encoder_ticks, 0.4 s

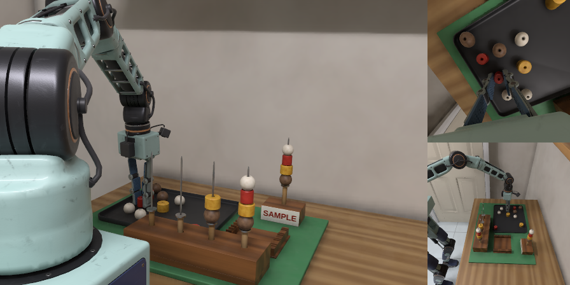R joints -32 68 -17 57 17 53 28, 648 265 861, 8 -1 -100, -19 -98 0, 24. Torso joints 424. Base. Camera -258 -327 1256, 90 39 -22, 40 -92 3
1680,2823,1850,2697,2241,2654,2361,24,424,0,0,2048

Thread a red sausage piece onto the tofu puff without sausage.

1677,2808,1848,2702,2237,2665,2363,20,424,0,0,2048
